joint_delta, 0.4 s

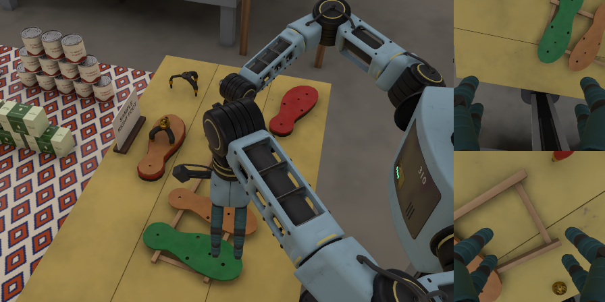R joints 106 53 -117 104 -84 75 3, 471 -243 84, -1 -1 -100, -71 -70 2, 81, tips 19 -49 131, 19 49 131, -19 49 131, -19 -49 131. L joints 124 32 -99 88 -62 100 -34, 469 128 320, 0 0 -100, 0 -100 0, 112, tips 19 66 131, 19 -66 131, -19 -66 131, -19 66 131. Torso joints 675. Base. Camera 457 561 957, 3 -68 -73, -100 -7 2

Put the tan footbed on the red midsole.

R439256548276555495276501t500500500i500500500m500500500r500500500 L501500501500501501500500 B500500500
